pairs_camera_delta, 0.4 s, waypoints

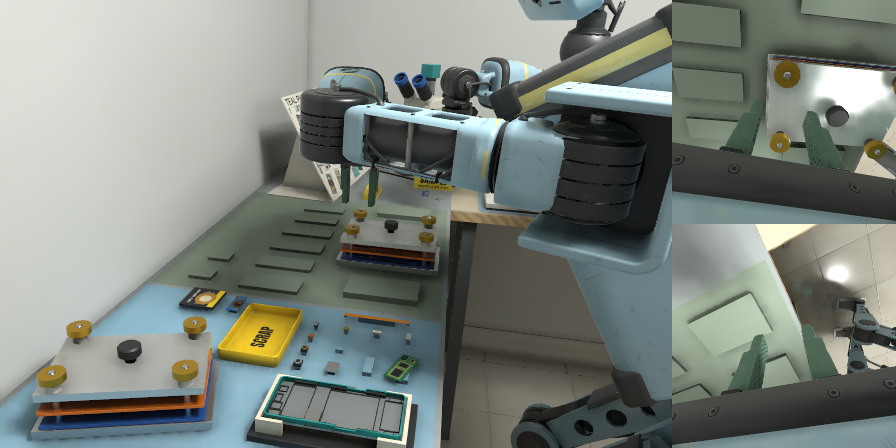R 276 -126 1340, -3 94 35, 92 17 -37, 38. L 46 -52 1132, -3 94 34, 94 14 -30, 44. Base. Camera 1221, 3 -94 -35

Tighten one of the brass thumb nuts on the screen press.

R: rotation rx=+0.1 ry=+0.0 rz=-0.1 | L: position x=-4 y=+7 z=-20 rotation rx=+1.2 ry=-43.7 rz=-16.2 | base forward=+0 left=+0 turn_left=+0.0
